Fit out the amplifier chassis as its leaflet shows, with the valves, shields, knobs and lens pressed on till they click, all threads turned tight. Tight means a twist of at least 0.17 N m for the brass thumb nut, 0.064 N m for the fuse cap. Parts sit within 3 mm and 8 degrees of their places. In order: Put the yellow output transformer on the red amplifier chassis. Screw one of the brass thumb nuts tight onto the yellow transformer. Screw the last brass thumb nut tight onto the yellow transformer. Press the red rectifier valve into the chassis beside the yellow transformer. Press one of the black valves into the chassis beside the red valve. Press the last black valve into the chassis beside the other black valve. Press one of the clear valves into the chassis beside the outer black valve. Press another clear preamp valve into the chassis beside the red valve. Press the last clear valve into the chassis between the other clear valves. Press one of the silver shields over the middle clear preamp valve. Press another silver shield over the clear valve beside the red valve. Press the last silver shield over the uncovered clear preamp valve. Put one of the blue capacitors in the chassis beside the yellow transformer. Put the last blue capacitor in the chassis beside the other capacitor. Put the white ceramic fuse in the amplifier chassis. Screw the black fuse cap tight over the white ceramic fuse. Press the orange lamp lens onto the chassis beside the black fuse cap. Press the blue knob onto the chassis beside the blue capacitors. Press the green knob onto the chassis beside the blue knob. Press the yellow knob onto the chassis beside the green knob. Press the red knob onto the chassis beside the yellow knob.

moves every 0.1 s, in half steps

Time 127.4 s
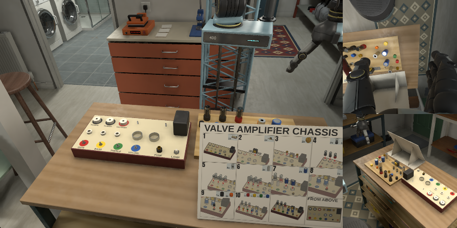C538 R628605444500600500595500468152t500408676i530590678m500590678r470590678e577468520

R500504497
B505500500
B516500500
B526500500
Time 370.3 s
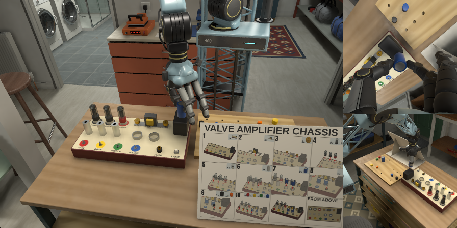C538 R500625427504600496559494420028t500473675i530599675m500524677r470595676e496487521

R390512484
R400534484e433554510
R415556488e433564500
R441574491e445562492
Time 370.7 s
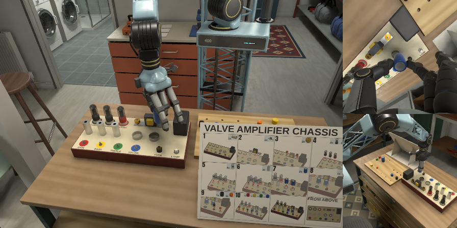C538 R479631424504600496559494419028t500473675i530599675m500524677r470595676e485497520

R467578494e458554489
R490560497e468540492
R501536498e477526500
R504520498e482518506
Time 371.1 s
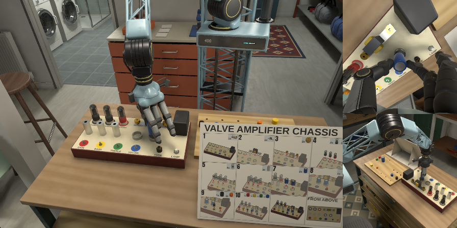C538 R474643423504600496559494419028t500473675i530599675m500524677r470595676e481504517

R503512500
R503506500
R503504500
hold
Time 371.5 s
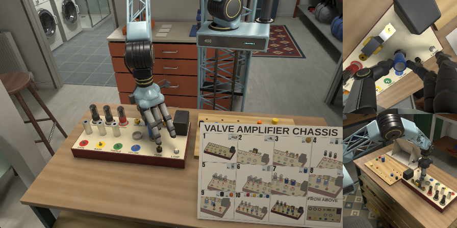C538 R474644423503600496559494419028t500473675i530599675m500524677r470595676e481505516

hold
hold
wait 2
R500502500
R496500499
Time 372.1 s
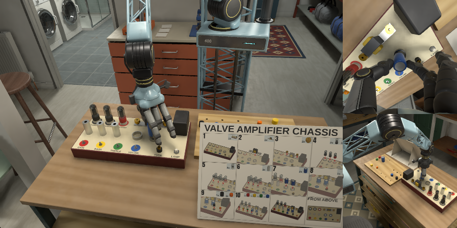C538 R474645423503600496559494419028t500473675i530599675m500524677r470595676e481505516

hold
hold
hold
hold
R504504498502500501500
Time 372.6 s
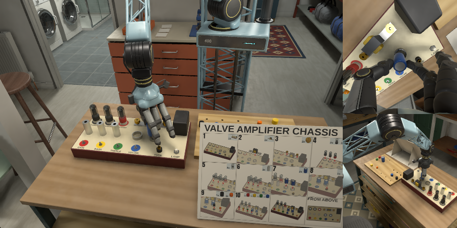C538 R473644423503600496559494419028t500473675i530599675m500524677r470595676e481505516

R507508498
R508508496
R507508498
R504510498
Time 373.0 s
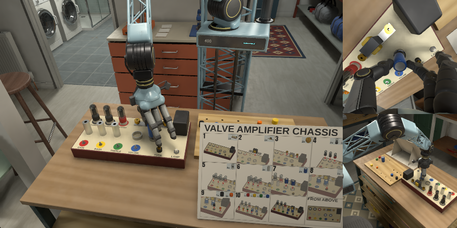C538 R474646423503600496559495419028t500473675i530599675m500524677r470595676e481505515

R503514500
R503514500
R503514500
R503518500
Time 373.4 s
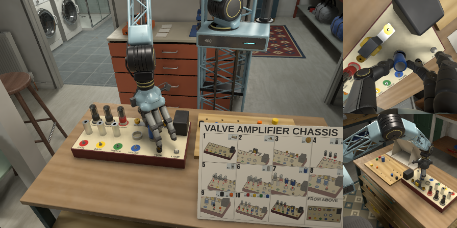C538 R474647423503600496559495419028t500473675i530599675m500525677r470595676e481506514

R501502498
hold
hold
hold
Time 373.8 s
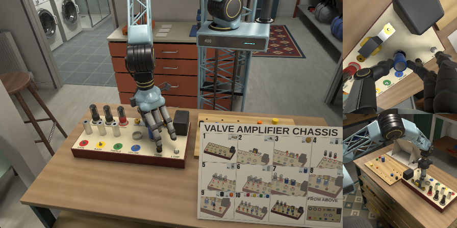C538 R474647423503600496559495419028t500473675i530599675m500525677r470595676e481506514

hold
hold
R503498500
R503496500
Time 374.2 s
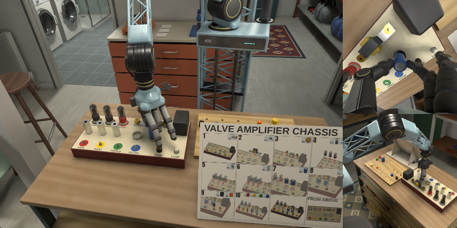C538 R474647423503600496559495419028t500473675i530599675m500525677r470595676e481506515

R501492498
R501494498
R501496498
hold
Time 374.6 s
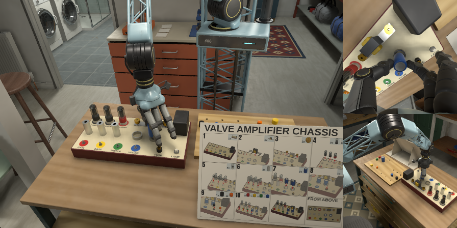C538 R474645423503600496559495419028t500473675i530599675m500525677r470595676e481505515

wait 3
R503502500
R504504501500500497500
R506506499
R503506500498500499500
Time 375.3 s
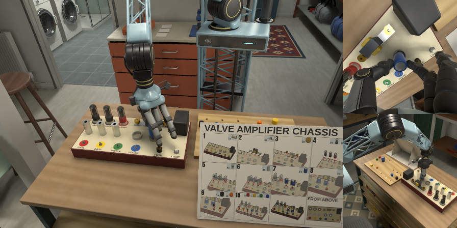C538 R474646423504600496559494419028t500473675i530599675m500525677r470595676e481505515

R504508498
R503510500
R503514500
R503514500
